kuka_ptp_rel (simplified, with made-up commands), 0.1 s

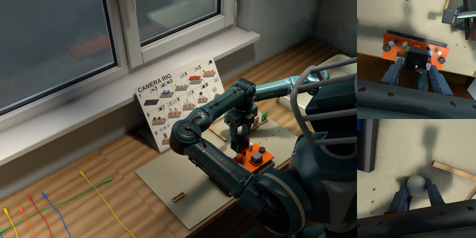R joints 87 25 -100 79 -91 79 -68, 527 -119 35, 0 0 -100, 85 53 0, 39. L joints 107 17 -93 100 106 -89 -96, 395 2 206, 0 0 -100, 1 -100 0, 58. Torso joints 300. Base. Camera -318 773 1188, 62 -43 -65, -61 -79 -5

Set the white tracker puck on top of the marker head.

R: PTP_REL {A1 2.09, A2 0.30, A3 1.05, A4 0.81, A5 1.62, A6 2.23, A7 -6.87}
R: GRIP(28.2)
L: PTP_REL {A1 1.13, A2 2.50, A3 0.04, A4 1.20, A5 1.03, A6 -0.61, A7 -1.19}
